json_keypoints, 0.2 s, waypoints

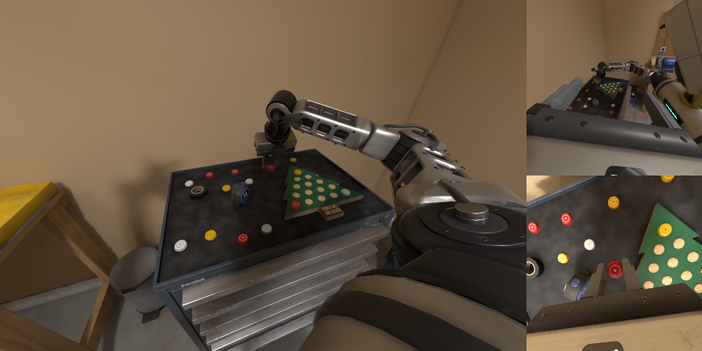R 458 -413 107, 31 -17 -94, -47 -88 0, 29. L 351 99 470, -9 -98 -18, -96 13 -25, 110. Base. Head -42 34. Camera 105 -59 402, 61 -55 -56, -67 -74 0
{"right": {"points": [420.6, -392.8, 219.0, 469.7, -391.3, 106.8, 446.5, -434.5, 106.8]}, "left": {"points": [361.8, 216.3, 491.1, 289.1, 107.1, 453.8, 413.9, 90.3, 485.9]}, "base": [0.0, 0.0, 0.000], "head": [-0.736, 0.599]}

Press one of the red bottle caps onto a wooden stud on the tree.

{"right": {"points": [403.4, -442.0, 211.0, 444.4, -456.8, 98.8, 433.5, -473.6, 98.8]}, "left": {"points": [361.9, 216.4, 491.1, 289.2, 107.1, 453.7, 414.1, 90.4, 485.8]}}
